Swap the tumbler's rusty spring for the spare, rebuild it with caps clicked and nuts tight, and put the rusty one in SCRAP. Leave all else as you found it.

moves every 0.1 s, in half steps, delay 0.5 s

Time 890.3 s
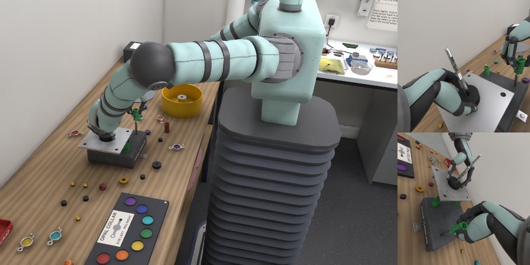C534 R458668519500600500408500462011t512527604i520550605m506552605e520638589 L439668486524589539585500448040t513486605i520433605m505433605e482577419

hold
R504512502
R504528502
R504532500
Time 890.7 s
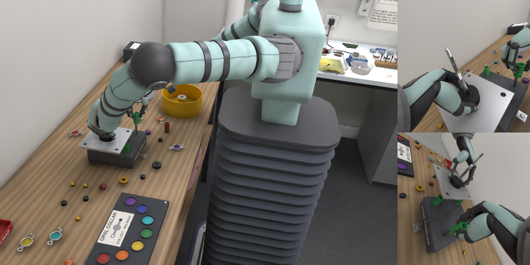C534 R458671519497600499408496462011t512527605i520550605m506552605e522640590 L439668486524589539585500448040t513486605i520433605m505433605e482577419

R504534502
R504528502
R504520502
R504512502
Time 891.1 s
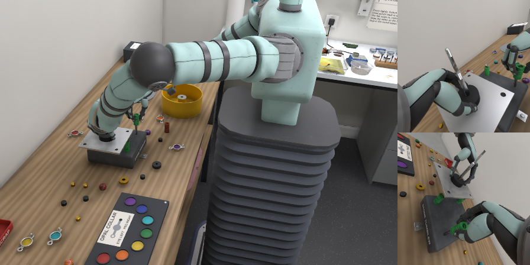C534 R458673519497600498408496462011t512527604i520550605m506552605e523640590 L439668486524589539585500448040t513486605i520433605m505433605e482577419

R504508502t502508498i499495499m499496498
R504504500t501502499i500498499m500498499
Rt500499500i500500499m500501500
Rt500499500i500501500
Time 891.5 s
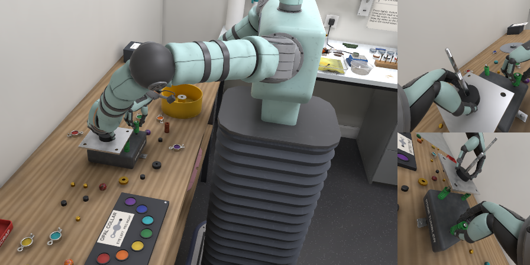C534 R458681519497600498408496462011t512528604i520550605m506552605e525642589 L439668486524589539585500448040t513486605i520433605m505433605e482577419

Rt500498500i500502500m500502500
Rt500497500i500502500m500502500
R502496502t500494500i500506500m500506500 Lt503466489m500517495
Rt500492500i499508500m500507500
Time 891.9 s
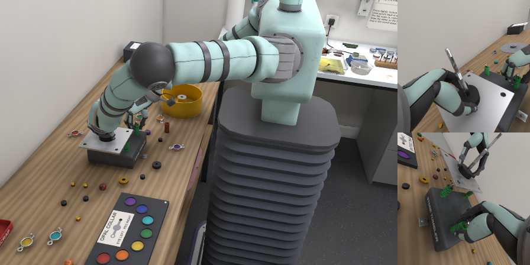C534 R458683519497600498408496462012t513527604i521551605m505553605e525643589 L439668486524589539585500448040t513486605i520433605m505433605e482577419

Rt500494500m500505500
Rm500502500
hold
hold
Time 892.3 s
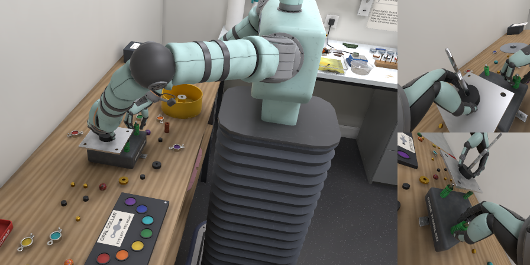C534 R459683519497600498408496462018t513524605i521553605m505556605e525643589 L439668486524589539585500448040t513486605i520433605m505433605e482577419

R504494502
R504474502
R502452502
R502444502
R503446508
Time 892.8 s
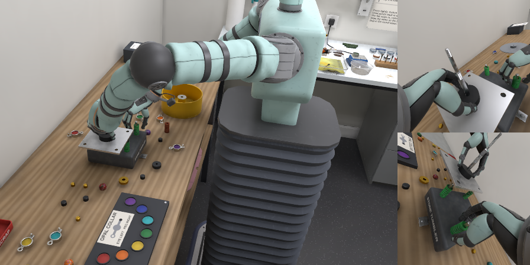C534 R458683519497600498408496462031t512518605i520561605m506561605e525643589 L439668486524589539585500448040t512486605i520433605m505433605e482577419

R508458529500500498500
R512470553e505484544 L504494504
R517482571502500496500 L507490521
R518492578 L511486541
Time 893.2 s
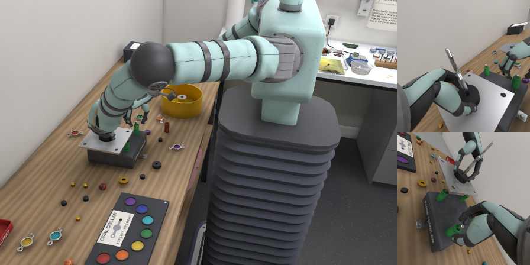C534 R458676519496600498408496462031t512518605i520561605m506561605e524642590 L439668486524589539585500448040t512486605i520433605m505433605e482577419

R515498563 L514482561
R511498545500500498500 L517484573500502502500
R508498529 L515490569
R505500516502500498500 L514496557
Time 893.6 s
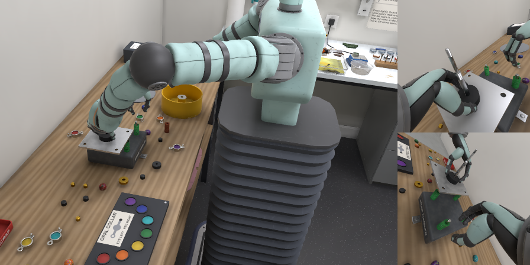C534 R460668527498600499408497462031t512518605i520561605m506561605e524639595 L439668487524589539585500448040t512486605i520433605m505433605e482577419

R503500508 L511504539
L508510523
L505510508
L502506502
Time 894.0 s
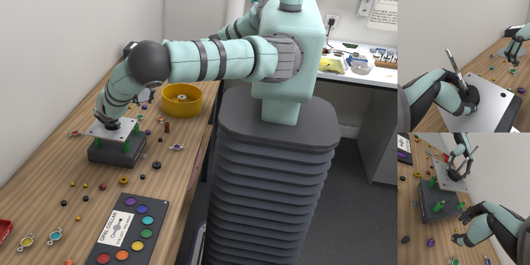C534 R463668540499600499408499461031t512518605i520561605m506561605e529637606 L442666501523589538585500447040t512486605i520433605m505433605e480578423

L502502500
hold
hold
hold
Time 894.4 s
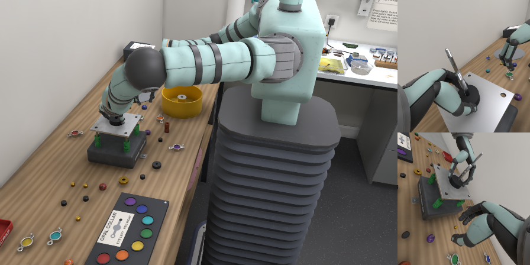C534 R463669541500600500408500461031t512518605i520561605m506561605e530637608 L443668509524589539585500447040t512486605i520433605m505433605e478583427

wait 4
R515514491500504500500t500502500i500498500m500498500 L504502500498498500500
R527536482500510500500t501505499 L504510500
R540554475500514500500t500502500 L504512500498498500500
R549566467500516500500 L502508500
R549566467500516502500 L502502500t505466489
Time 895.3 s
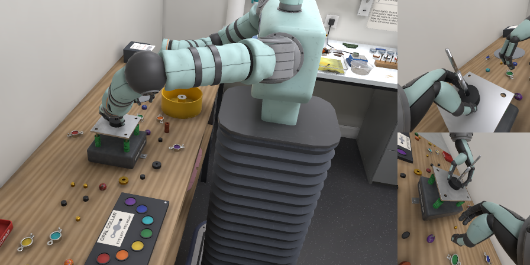C534 R463668541500600500408500461031t512518605i520561605m506561605e530637608 L443669509523589539585500447040t512486605i520433605m505433605e478585427

R542558473500514502500t500499500
R532544480500510500500
R523530486500506500500
R517520491500504500500 L502496500
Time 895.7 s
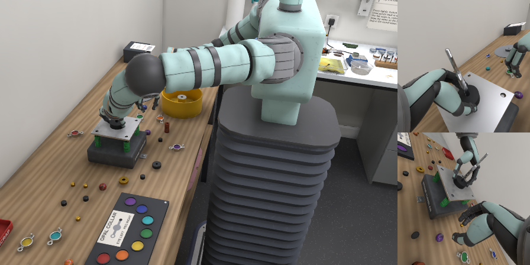C534 R468676538501600500405501468026t513521604i520559605m505560605e534642604 L443672509523590538586499448040t512486605i520433605m505433605e478587427

R510510495500504500500
R506504498
hold
hold
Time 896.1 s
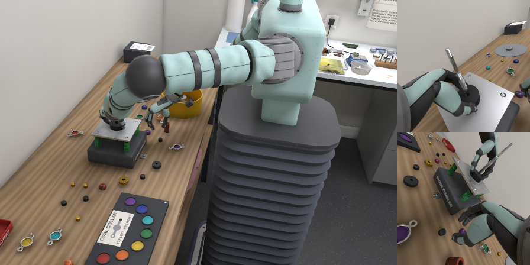C534 R476689532500600500403500478027t513520604i520559605m505559605e542651598 L443673509523590538586499449040t513487605i520433605m505433605e478588428

hold
hold
hold
hold
